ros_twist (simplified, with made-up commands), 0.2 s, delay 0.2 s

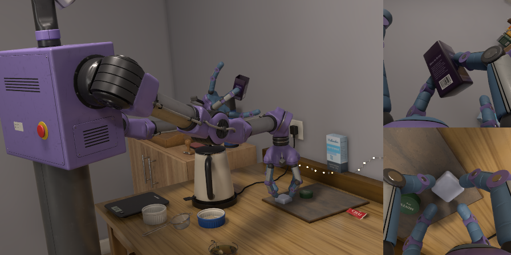R 762 -228 52, 1 1 -100, 18 98 1, 60, tips 0 -40 178, 40 0 179, 0 40 178, -40 0 179. L 779 -36 429, 15 -83 54, -95 -26 -15, 37, tips 0 28 177, 115 0 177, 0 -29 178, -115 0 177. Camera -661 -1189 686, 69 69 -21, 69 -72 -9

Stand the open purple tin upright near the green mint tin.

right_twist: {linear: {x: 0.113, y: 0.053, z: 0.193}, angular: {x: 0.56, y: -0.38, z: -0.04}}
right_gripper: {position: 0.060}
right_thumb: {thumb_x: 0.000, thumb_y: 0.000, thumb_z: 0.000}
right_index: {index_x: 0.000, index_y: 0.000, index_z: 0.000}
right_middle: {middle_x: 0.000, middle_y: 0.000, middle_z: 0.000}
right_ring: {ring_x: 0.000, ring_y: 0.000, ring_z: 0.000}
left_twist: {linear: {x: 0.000, y: 0.000, z: 0.000}, angular: {x: 0.00, y: 0.00, z: 0.00}}
left_gripper: {position: 0.023}
left_thumb: {thumb_x: 0.000, thumb_y: 0.000, thumb_z: 0.000}
left_index: {index_x: 0.000, index_y: 0.000, index_z: 0.000}
left_middle: {middle_x: 0.000, middle_y: 0.000, middle_z: 0.000}
left_ring: {ring_x: 0.000, ring_y: 0.000, ring_z: 0.000}
